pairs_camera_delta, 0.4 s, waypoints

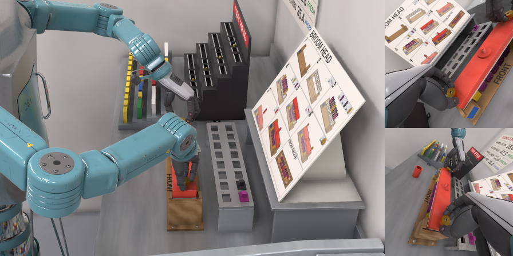R -17 125 1281, -1 86 51, 34 -48 81, 24, tips 14 27 125, 24 66 125, 6 66 125. L -35 -25 1526, -2 85 52, -98 -13 18, 24, tips 15 -27 125, 24 -66 125, 7 -67 126. Base. Camera 899, 2 -85 -52

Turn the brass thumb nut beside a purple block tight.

R: position x=-1 y=+0 z=+0 rotation rx=+0.7 ry=-39.6 rz=-23.9 grip=-1 thumb thumb_x=+1 thumb_y=+3 thumb_z=+0 index index_x=+0 index_y=+0 index_z=+0 middle middle_x=+0 middle_y=-2 middle_z=+0 | L: position x=+1 y=+0 z=-1 rotation rx=+0.8 ry=-39.0 rz=-23.8 grip=-2 thumb thumb_x=+0 thumb_y=-3 thumb_z=+0 index index_x=+0 index_y=+2 index_z=+0 middle middle_x=+0 middle_y=+3 middle_z=+0 | base forward=+0 left=+0 turn_left=+0.0
